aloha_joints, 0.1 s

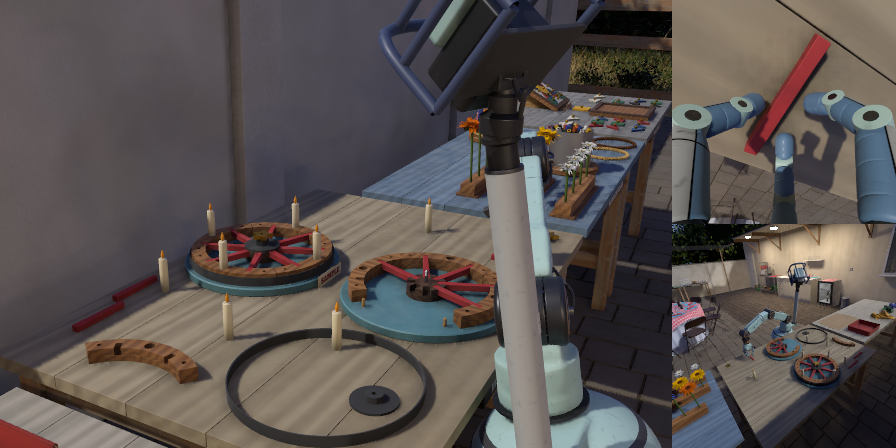R joints 75 52 55 12 70 11, 158 -638 30, 1 0 -100, 1 -100 0, 40, tips 0 -27 146, 24 14 146, -24 14 146. Torso joints 158. Base. Camera -299 1152 753, 46 -82 -34, -87 -49 1
[1.308, 0.913, 0.957, 0.207, 1.226, 0.185, 0.28, 0.000, -0.027, 0.146, 0.024, 0.014, 0.146, -0.024, 0.014, 0.146, 0.158, 0.000, 0.000, 0.000]

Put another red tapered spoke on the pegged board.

[1.304, 0.925, 0.975, 0.210, 1.195, 0.175, 0.28, 0.000, -0.028, 0.146, 0.024, 0.014, 0.146, -0.024, 0.014, 0.146, 0.158, 0.000, 0.000, 0.000]
